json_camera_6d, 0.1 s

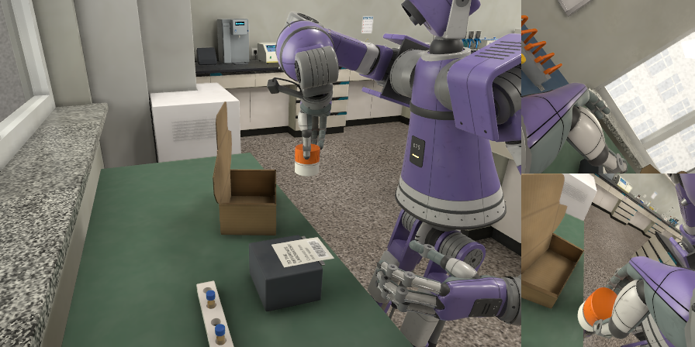R 110 -58 865, 1 92 40, 19 -39 90, 49, tips 16 16 124, 21 80 126, 4 79 125, -12 74 122. L 219 131 578, -65 -37 67, 76 -26 60, 76, tips 15 -1 125, 21 -93 126, 4 -92 126, -13 -93 121. Base. Camera 1455, -1 -92 -39
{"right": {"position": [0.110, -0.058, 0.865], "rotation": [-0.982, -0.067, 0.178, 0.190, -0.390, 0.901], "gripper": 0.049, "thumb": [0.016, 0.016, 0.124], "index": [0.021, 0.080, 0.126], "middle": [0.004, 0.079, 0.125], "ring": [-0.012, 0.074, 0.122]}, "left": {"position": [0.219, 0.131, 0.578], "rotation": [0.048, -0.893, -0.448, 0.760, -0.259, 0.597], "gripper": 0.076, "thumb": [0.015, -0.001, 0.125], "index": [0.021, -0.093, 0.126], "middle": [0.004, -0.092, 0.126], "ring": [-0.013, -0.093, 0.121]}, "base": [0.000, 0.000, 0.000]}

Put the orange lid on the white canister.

{"right": {"position": [0.110, -0.059, 0.865], "rotation": [-0.982, -0.067, 0.178, 0.190, -0.390, 0.901], "gripper": 0.034, "thumb": [0.017, 0.045, 0.117], "index": [0.021, 0.063, 0.123], "middle": [0.005, 0.067, 0.122], "ring": [-0.012, 0.074, 0.122]}, "left": {"position": [0.219, 0.131, 0.578], "rotation": [0.048, -0.893, -0.447, 0.760, -0.258, 0.597], "gripper": 0.076, "thumb": [0.015, -0.002, 0.125], "index": [0.021, -0.093, 0.126], "middle": [0.004, -0.092, 0.126], "ring": [-0.013, -0.094, 0.121]}, "base": [0.001, -0.001, -0.004]}
